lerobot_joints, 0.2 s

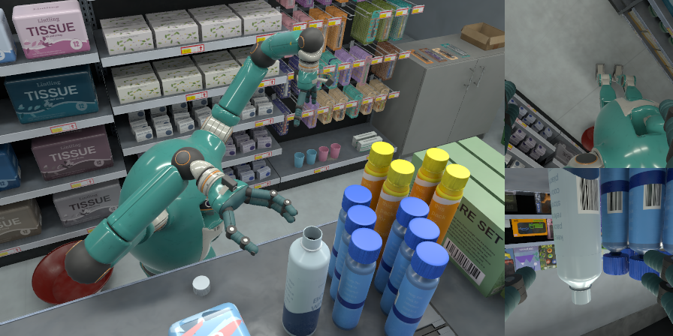R joints 147 97 -82 115 -116 85 149, 464 -371 1475, 94 -30 -18, 30 95 -1, 99, tips 0 -59 146, 12 58 147, -12 58 147. L joints 165 70 -113 81 -40 115 -48, 345 242 1370, 0 0 -100, 0 -100 0, 126, tips 0 75 145, 12 -74 147, -12 -74 147. Torso joints 474. Camera 641 -889 2078, -30 71 -64, 92 39 1
{"right_j1.pos": 146.5, "right_j2.pos": 97.2, "right_j3.pos": -81.9, "right_j4.pos": 114.7, "right_j5.pos": -116.3, "right_j6.pos": 84.5, "right_j7.pos": 149.3, "right_grip.pos": 79, "right_thumb_x.pos": 0.0, "right_thumb_y.pos": -58.9, "right_thumb_z.pos": 145.8, "right_index_x.pos": 11.5, "right_index_y.pos": 57.6, "right_index_z.pos": 146.5, "right_middle_x.pos": -11.5, "right_middle_y.pos": 57.6, "right_middle_z.pos": 146.5, "left_j1.pos": 165.2, "left_j2.pos": 70.4, "left_j3.pos": -113.2, "left_j4.pos": 81.1, "left_j5.pos": -40.2, "left_j6.pos": 115.0, "left_j7.pos": -48.0, "left_grip.pos": 100, "left_thumb_x.pos": 0.0, "left_thumb_y.pos": 75.2, "left_thumb_z.pos": 145.4, "left_index_x.pos": 11.5, "left_index_y.pos": -74.1, "left_index_z.pos": 146.5, "left_middle_x.pos": -11.5, "left_middle_y.pos": -74.1, "left_middle_z.pos": 146.5, "t1.pos": 474.1}

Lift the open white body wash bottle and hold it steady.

{"right_j1.pos": 146.5, "right_j2.pos": 97.2, "right_j3.pos": -82.0, "right_j4.pos": 114.6, "right_j5.pos": -116.2, "right_j6.pos": 84.6, "right_j7.pos": 149.3, "right_grip.pos": 79, "right_thumb_x.pos": 0.0, "right_thumb_y.pos": -59.2, "right_thumb_z.pos": 145.8, "right_index_x.pos": 11.5, "right_index_y.pos": 58.4, "right_index_z.pos": 146.4, "right_middle_x.pos": -11.5, "right_middle_y.pos": 58.4, "right_middle_z.pos": 146.4, "left_j1.pos": 165.2, "left_j2.pos": 70.3, "left_j3.pos": -113.2, "left_j4.pos": 81.0, "left_j5.pos": -40.2, "left_j6.pos": 115.0, "left_j7.pos": -48.0, "left_grip.pos": 100, "left_thumb_x.pos": 0.0, "left_thumb_y.pos": 75.2, "left_thumb_z.pos": 145.4, "left_index_x.pos": 11.5, "left_index_y.pos": -74.1, "left_index_z.pos": 146.5, "left_middle_x.pos": -11.5, "left_middle_y.pos": -74.1, "left_middle_z.pos": 146.5, "t1.pos": 474.1}
